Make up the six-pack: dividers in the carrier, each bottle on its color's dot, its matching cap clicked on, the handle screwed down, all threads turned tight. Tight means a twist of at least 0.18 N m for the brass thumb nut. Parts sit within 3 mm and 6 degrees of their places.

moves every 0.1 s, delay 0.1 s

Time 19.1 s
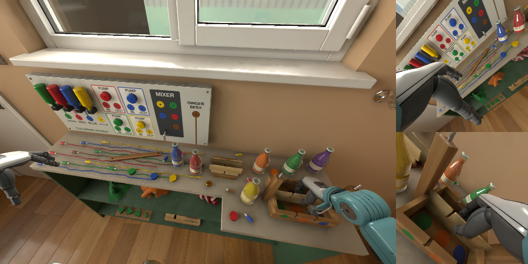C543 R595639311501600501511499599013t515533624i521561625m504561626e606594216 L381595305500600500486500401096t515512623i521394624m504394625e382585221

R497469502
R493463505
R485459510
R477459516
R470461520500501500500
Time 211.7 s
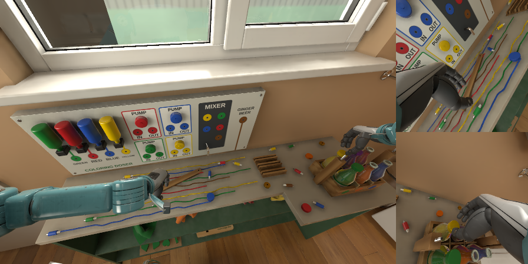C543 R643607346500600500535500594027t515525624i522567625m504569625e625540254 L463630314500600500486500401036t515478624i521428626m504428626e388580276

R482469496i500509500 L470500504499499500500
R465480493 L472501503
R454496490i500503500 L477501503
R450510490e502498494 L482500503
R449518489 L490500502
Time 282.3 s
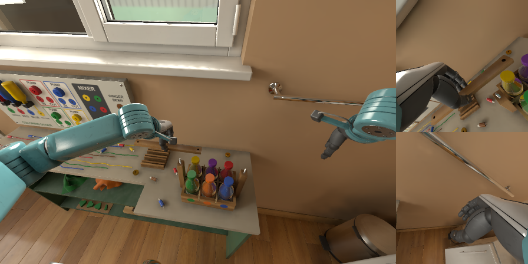C543 R595583322500600500574500567040t515520624i521574626m504574625e626532251 L471600342500600501485501401019t515472624i522439626m504438625e396566295

L550484480500501500500e545503522
L551485480e548501520
L551489480e550501517
L550493480501501499500e550501512
L543502482
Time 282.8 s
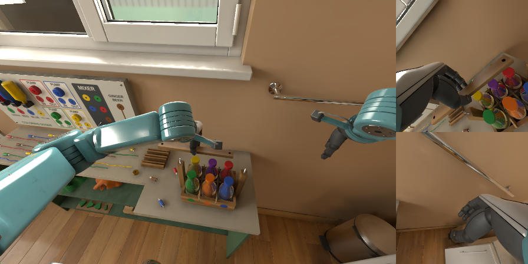C543 R595583322500600500574500567040t515520624i521574626m504574625e626532251 L497592332501600501484501401019t515472624i522439626m504438625e420566306

L534511486i499512496m501505499
L520517491
L508519496
L501512499
L500505500
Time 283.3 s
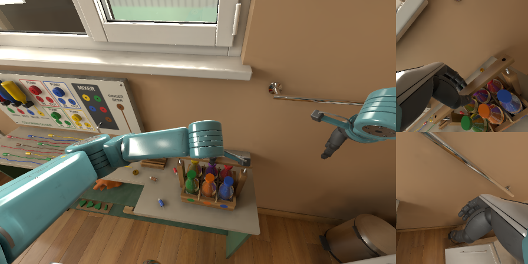C543 R595583322500600500574500567040t515520624i521574626m504574625e626531251 L509599327501600502483502401019t515472624i521439626m505437626e434570306

hold
hold
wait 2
L500500500501499501500
L500500500501499502500
L500501500502499502500
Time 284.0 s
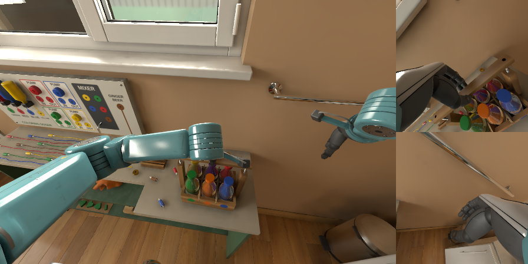C543 R595583322500600500574500567040t515520624i521574626m504574625e626531251 L510599327501600502484502401019t515472624i521439626m505437626e434571306

L500502500502499502500
L500505500
L500507500
hold
hold
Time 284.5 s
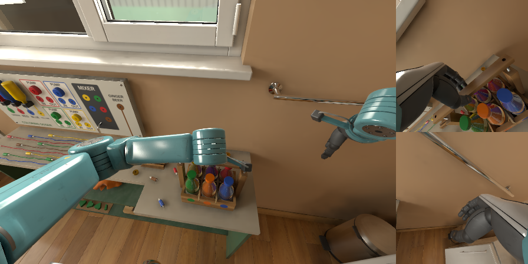C543 R595583322500600500574500567040t515520624i521574626m504574625e626531251 L509601327498600504485504401019t515472624i521439626m505437626e435571306

L500500500t503484496m500506497
hold
hold
hold
hold
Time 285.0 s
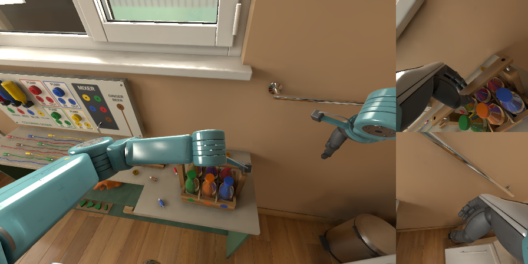C543 R595583322500600500574500567040t515520624i521574626m504574625e626531251 L509601327498600504485504401019t516472624i521439626m505438625e435571306

L499501500
L499502499500500501500
L500506499
L500508500
L500506500
hold
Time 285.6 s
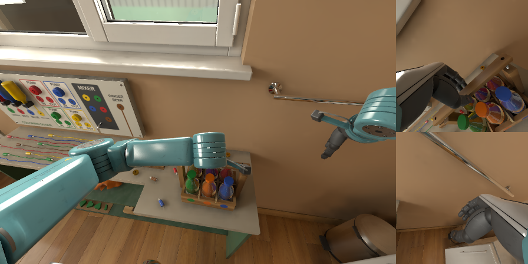C543 R595583322500600500574500567040t515520624i521574626m504574625e626531251 L509603327498600505485504401019t516473624i521439626m504438625e435572305

hold
hold
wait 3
L500497500
L500492500
hold
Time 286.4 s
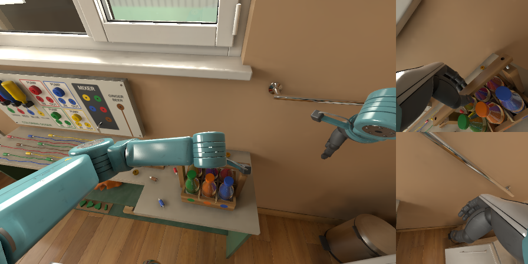C543 R595583322500600500574500567040t515520624i521574626m504574625e626531251 L509602327497600504485504401019t516473625i521439626m504438625e435572305

L500498500t501483495i499511496m500504499
L500501500
hold
hold
hold
hold
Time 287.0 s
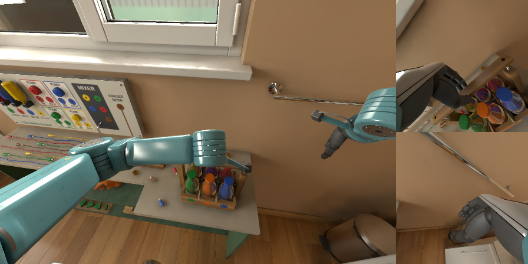C543 R595583322500600500574500567040t515520624i521574626m504574625e626531251 L509601327497600504485504401019t515472624i521439626m504438626e436572306

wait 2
L500501500499501499500
L500503501498502499500e496498501
L500506501
L500508500
L500506499499500500500
hold
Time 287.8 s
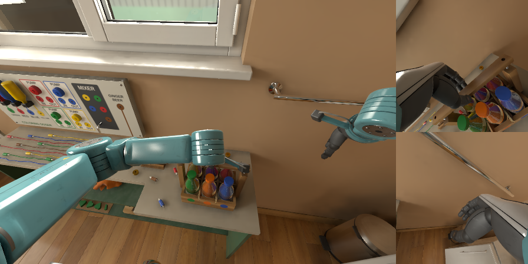C543 R595583322500600500574500567040t515520624i521574626m504574625e626531251 L509604327498600503483502401019t515472624i521439626m504438626e434572305

hold
hold
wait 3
L500502501501500500500
L500504501
L500507500
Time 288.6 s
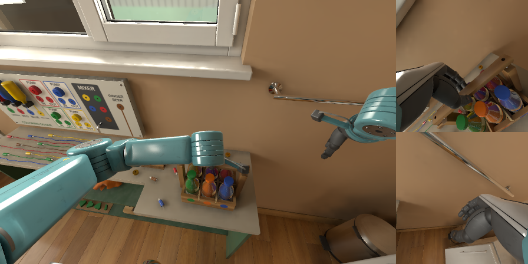C543 R595583322500600500574500567040t515520624i521574626m504574625e626531251 L509604327498600502483502401019t515472624i521439626m504438626e434572305

L500509500
L500510500
L500509500
hold
L500502500
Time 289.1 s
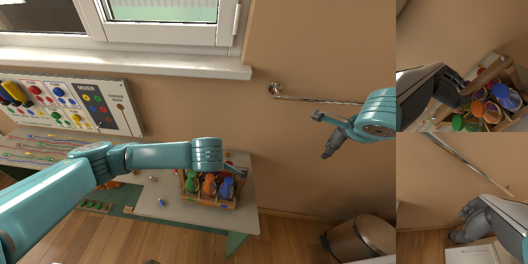C543 R595583322500600500574500567040t515520624i521574626m504574625e626531251 L509609327498600503483502401019t515472624i521439626m504438626e434574304

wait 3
Lt501492498i500506498m500503499
Lt500499500i500501500m500501500
Lt500501500i500499500m500499500
Lt500501500i500498500m500498500
Lt500502500i500498500m500497500
Lt500502500i500497500m500497500
Lt500506500i500492500m500492500
Lt500504500
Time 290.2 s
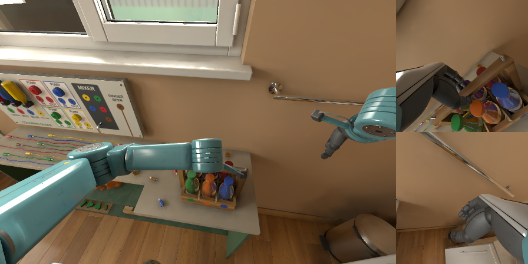C543 R595583322500600500574500567040t515520624i521574626m504574625e626531251 L509609327498600503483502401026t515475625i521436626m504435626e433574304

Lt500501500m500496500
Lm500499500
Lm500500499
hold
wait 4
L497491501
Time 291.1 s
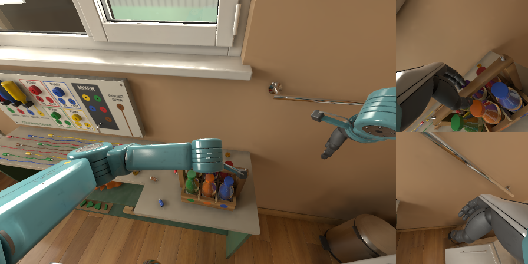C543 R595583322500600500574500567040t515520624i521574626m504574625e626531251 L509609327498600503483502401035t515478625i521428626m504428625e433574304

L492483502500498500500t500502500i500498500m500498500
L477482505500494500500t500503500i500497500m500497500
L463487509500490500500e472493500
L451490511500488500500e463493497
L446490512500487499500e459493494
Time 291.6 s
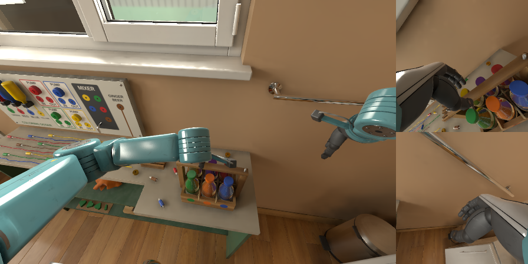C543 R595583322500600500574500567040t515520624i521574626m504574625e626532251 L498603330498600503493503400040t515480625i521426626m504426625e427572305

L445490513500486499500e458494491
L445490513499486500500e460492489
L445490513499486500500e461490487
L445491513499486500500e461489485
L445494513500486500500e463490483
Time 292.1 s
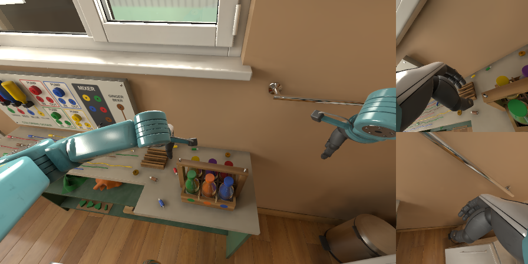C543 R595583322500600500574500567040t515520624i521574626m504574625e626532251 L470597336499600502517502402040t515481625i521425626m504425625e406568300

L445497513500486500500e464489481
L445504513500486500500
L446511513500486500500
L450522512499488500500
L455531511499489500500
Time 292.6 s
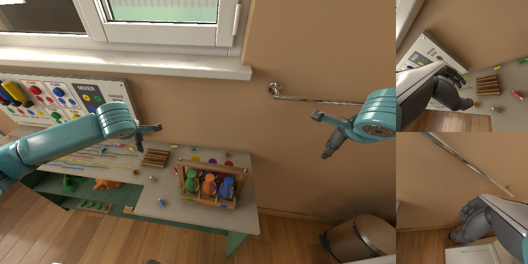C543 R595583322500600500574500567040t515520624i521574626m504574625e626532251 L441599343500600501541501409040t515481625i521425626m504425625e388563289

L463541509500491500500
L471547507501492500500
L479552504500495500500
L485553503500496500500e501513492
L492550502e505513496
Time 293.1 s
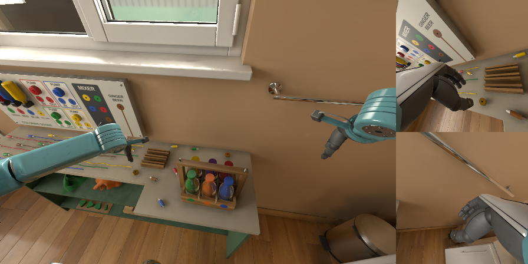C543 R595583322500600500574500567040t515520624i521574626m504574625e626532251 L425622347500600500553500415040t515481625i521425626m504425625e381566280

L496543502
L499534501
L499525500
L500513500
hold
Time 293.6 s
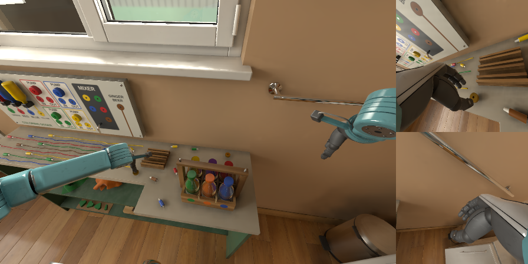C543 R595584322500600500574500567040t515520624i521574626m504574625e626532251 L424641347500600500554500416040t515481625i521425626m504425625e384573278

hold
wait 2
L500501499
L500503499
L500509499
L500515499
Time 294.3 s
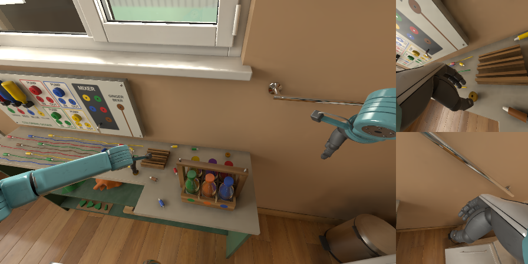C543 R595583322500600500574500567040t515520624i521574626m504574625e626532251 L424642347500600500554500416040t515481625i521425626m504425625e385574278

L500519499
L500520500
L500517500
L500513500
L500508500
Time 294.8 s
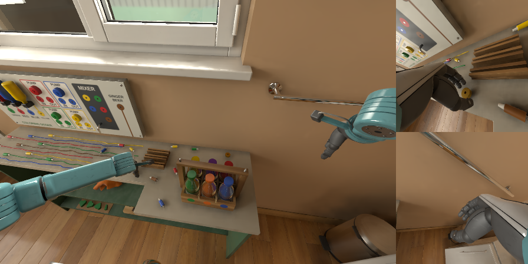C543 R595583322500600500574500567040t515520624i521574626m504574625e626532251 L424651347500600500554500416040t515481625i521425626m504425625e387578277

hold
hold
Lt500496500i500505500m500503500
Lt500494500i500507500m500505500
Lt500494500i500507500m500505500
Lt500495500i500507499m500505500
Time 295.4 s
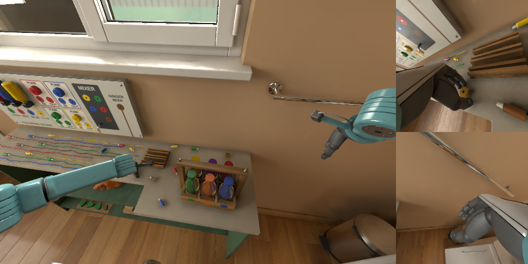C543 R595583322500600500574500567040t515520624i521574626m504574625e626532251 L424653347500600500554500416034t515478625i521429626m504428625e388578277

Lt500495500i500507499m500505500
Lt500495500i500506500m500505500
Lt500499500i499500500m500505500
Li500499500m500505500
Lt501498499i500502499m499500500
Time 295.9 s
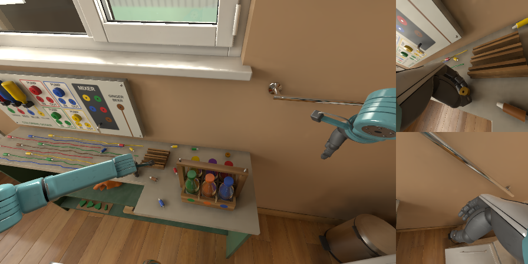C543 R595583322500600500574500567040t515520624i521574626m504574625e626532251 L424652347500600500554500416022t515473625i521436626m504435625e388578277

Lt501491498i500507499m500501499
Lt501486497i499509498m500502499
Lm501503499
Lt501488497i499508498m500504499
Lm500504498
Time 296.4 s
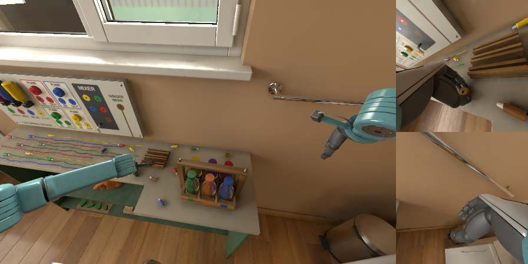C543 R595583322500600500574500567040t515520624i521574626m504574625e626532251 L424652347500600500554500416019t515470624i521438626m504436625e388578277

hold
Li500508497
hold
hold
L503490499
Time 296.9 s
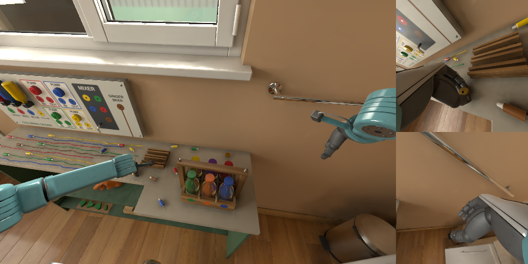C543 R595583322500600500574500567040t515520624i521574626m504574625e626532251 L424652347500600500554500416018t515471624i521438625m504436625e388578277

L508479498
L517471496e499492507
L527468493
L535463492500501500500t501488497
L538460491t501486496i499509497m501505498
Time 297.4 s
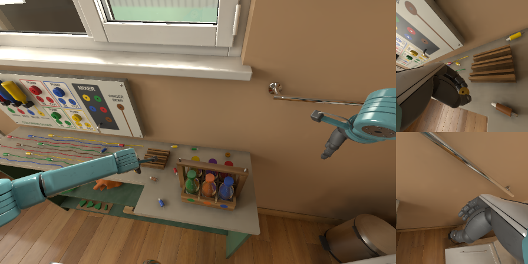C543 R595583322500600500574500567040t515520624i521574626m504574625e626532251 L430642345500600501554500416018t515471624i521438625m504436625e388576279

L539459490499501500500t501485495i499510497
L539460490499501500500t502484495
L539460491500502500500e523499522
L539460491e526498524
L537463491e529497523
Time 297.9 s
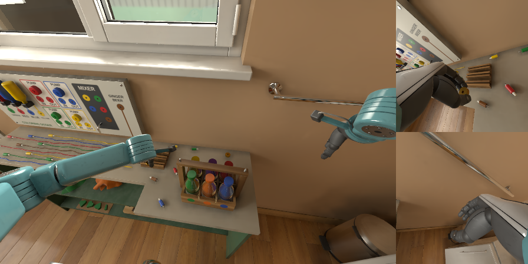C543 R595583322500600500574500567040t515520624i521574626m504574625e626532251 L450621340500600501552500415018t514470624i521439625m505436625e396576288

L535466492499501500500e528489525
L535467492499502500500e524464534
L538465491e525442541
L537466491500501500500e529440536
L535472491e531452525
